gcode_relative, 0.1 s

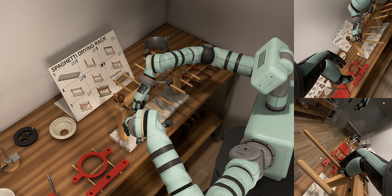R 535 103 246, 1 10 -100, 22 97 10, 5, tips 12 33 104, 17 51 107, 3 50 107. L 440 332 386, 0 0 -100, -87 50 0, 35, tips 12 -16 105, 18 -63 105, 4 -63 105. Base. Camera 115 905 1250, 30 -63 -72, -90 -44 1

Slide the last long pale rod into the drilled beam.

T1 G91 G1 X4.5 Y-0.5 Z-0.4 A0.0 B0.0 C0.0 S0.0
T2 G91 G1 X0.0 Y0.0 Z0.0 A0.0 B0.0 C0.0 S34.4
